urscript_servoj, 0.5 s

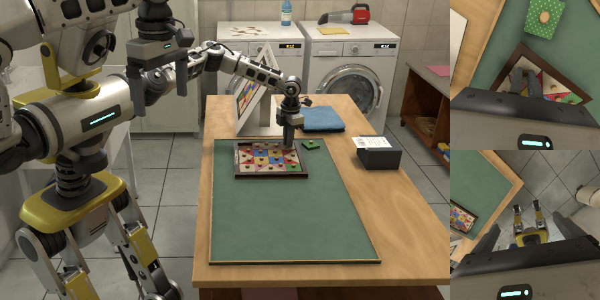R joints 150 14 -108 82 -33 100 -117, 340 -33 438, 0 0 -100, 0 -100 0, 110. L joints 45 95 -66 74 -80 71 -144, 295 640 42, 0 0 -100, 85 -53 0, 12. Torso joints 397. Base. Camera 876 -600 743, -50 72 -48, 83 56 -1
servoj([2.6241, 0.2510, -1.8920, 1.4285, -0.5763, 1.7368, -2.0495]) # right
rq_move(0) # right
servoj([0.7852, 1.6617, -1.1581, 1.2987, -1.4049, 1.2344, -2.5109]) # left
rq_move(226) # left
set_torso([0.397])
set_base([0.000, 0.000, 0.0000])

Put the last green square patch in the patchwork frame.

servoj([0.7884, 1.6668, -1.1527, 1.3041, -1.4064, 1.2427, -2.5087]) # left
rq_move(196) # left
set_base([0.000, 0.000, 0.0001])
